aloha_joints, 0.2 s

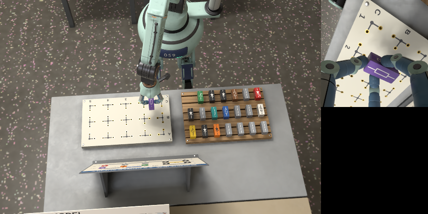R joints 19 20 123 6 31 -24, 360 -125 897, -1 1 -100, 100 1 -1, 25, tips 0 -20 145, 18 10 145, -18 10 145. Torso joints 270. Base. Camera 1230 -128 2478, -46 2 -89, 7 100 -1
[0.324, 0.343, 2.145, 0.106, 0.535, -0.421, 0.17, 0.000, -0.020, 0.145, 0.018, 0.010, 0.145, -0.018, 0.010, 0.145, 0.270, 0.000, 0.000, 0.000]

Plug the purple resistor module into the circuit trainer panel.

[0.439, 0.416, 2.015, 0.104, 0.595, -0.530, 0.07, 0.000, -0.014, 0.143, 0.009, 0.006, 0.141, -0.009, 0.006, 0.141, 0.270, 0.000, 0.000, 0.000]
